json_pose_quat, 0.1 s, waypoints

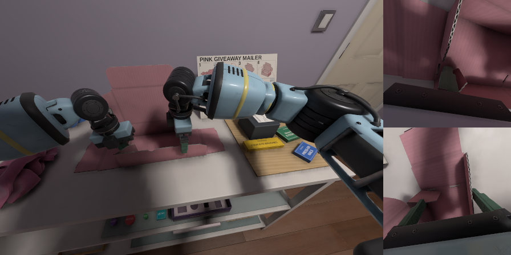R 574 -33 68, 19 1 -98, -98 -1 -19, 110. L 565 167 24, 2 -15 -99, 4 -99 15, 0. Base. Head -9 40. Camera 232 -13 395, 76 -12 -64, -16 -99 0
{"right": {"position": [0.574, -0.033, 0.068], "rotation": [0.070, -0.707, 0.701, -0.065], "gripper": 0.110}, "left": {"position": [0.565, 0.167, 0.024], "rotation": [0.076, 0.997, 0.018, 0.007], "gripper": 0.000}, "base": [0.000, 0.000, 0.000], "head": [-0.162, 0.700]}

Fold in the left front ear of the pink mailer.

{"right": {"position": [0.575, -0.035, 0.055], "rotation": [0.052, -0.708, 0.703, -0.048]}, "left": {"position": [0.542, 0.138, 0.022], "rotation": [0.075, 0.997, 0.018, 0.000]}, "base": [0.000, -0.001, 0.001], "head": [-0.159, 0.699]}
